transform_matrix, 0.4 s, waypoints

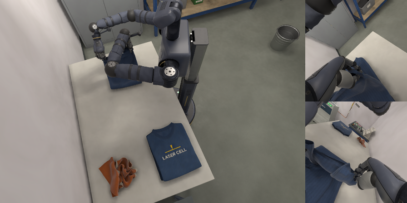R 555 -100 995, -4 14 -99, -25 96 15, 0, tips 14 51 119, 19 59 126, 4 57 125, -13 51 121, -28 54 109. L 357 -159 992, -8 31 -95, -24 92 32, 0, tips 17 -46 121, 30 -55 125, 4 -57 125, -12 -53 122, -28 -55 109. Base. Camera 113 813 2113, 5 -43 -90, -100 -3 -4
right matrix: -0.968 -0.250 -0.036 0.555 -0.253 0.957 0.142 -0.100 -0.001 0.147 -0.989 0.995; gripper: 0.000; thumb: 0.014 0.051 0.119; index: 0.019 0.059 0.126; middle: 0.004 0.057 0.125; ring: -0.013 0.051 0.121; little: -0.028 0.054 0.109
left matrix: -0.967 -0.240 -0.081 0.357 -0.253 0.916 0.311 -0.159 -0.001 0.322 -0.947 0.992; gripper: 0.000; thumb: 0.017 -0.046 0.121; index: 0.030 -0.055 0.125; middle: 0.004 -0.057 0.125; ring: -0.012 -0.053 0.122; little: -0.028 -0.055 0.109
base: 0.000 0.000 0.000

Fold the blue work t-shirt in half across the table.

right matrix: -0.971 -0.237 -0.017 0.564 -0.238 0.967 0.086 -0.133 -0.004 0.088 -0.996 0.955; thumb: 0.020 0.071 0.107; index: 0.020 0.037 0.116; middle: 0.005 0.047 0.120; ring: -0.013 0.052 0.121; little: -0.028 0.055 0.109
left matrix: -0.967 -0.241 -0.079 0.366 -0.253 0.917 0.308 -0.192 -0.002 0.318 -0.948 0.953; thumb: 0.020 -0.073 0.106; index: 0.020 -0.038 0.117; middle: 0.005 -0.048 0.120; ring: -0.013 -0.051 0.122; little: -0.028 -0.053 0.109
base: 0.000 0.000 -0.001
